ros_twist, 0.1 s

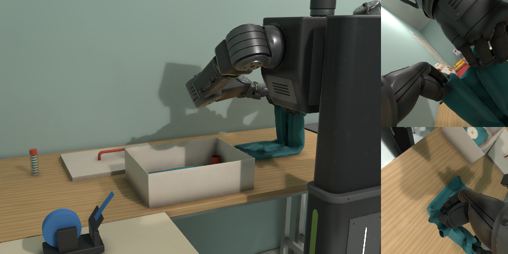R 387 -213 173, 0 -59 -81, 0 81 -59, 3, tips 13 33 103, 18 48 105, 3 48 105, -11 44 102, -23 45 92. L 503 -213 173, 0 -59 -81, 1 81 -59, 1, tips 14 -35 103, 18 -50 105, 3 -48 105, -10 -44 103, -23 -46 92. Base. Camera -817 755 492, 89 -39 -25, -40 -92 0

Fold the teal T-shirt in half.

right_twist: {linear: {x: 0.004, y: 0.060, z: -0.008}, angular: {x: -0.16, y: 0.07, z: 0.00}}
right_gripper: {position: 0.000}
right_thumb: {thumb_x: 0.000, thumb_y: 0.000, thumb_z: 0.000}
right_index: {index_x: 0.000, index_y: 0.000, index_z: 0.000}
right_middle: {middle_x: 0.000, middle_y: 0.000, middle_z: 0.000}
right_ring: {ring_x: 0.000, ring_y: 0.000, ring_z: 0.000}
right_little: {little_x: 0.000, little_y: 0.000, little_z: 0.000}
left_twist: {linear: {x: -0.004, y: 0.066, z: -0.009}, angular: {x: 0.00, y: 0.00, z: 0.00}}
left_gripper: {position: 0.000}
left_thumb: {thumb_x: 0.000, thumb_y: 0.000, thumb_z: 0.000}
left_index: {index_x: 0.000, index_y: 0.000, index_z: 0.000}
left_middle: {middle_x: 0.000, middle_y: 0.000, middle_z: 0.000}
left_ring: {ring_x: 0.000, ring_y: 0.000, ring_z: 0.000}
left_little: {little_x: 0.000, little_y: 0.000, little_z: 0.000}
cmd_vel: {linear: {x: 0.000, y: 0.000}, angular: {z: 0.00}}
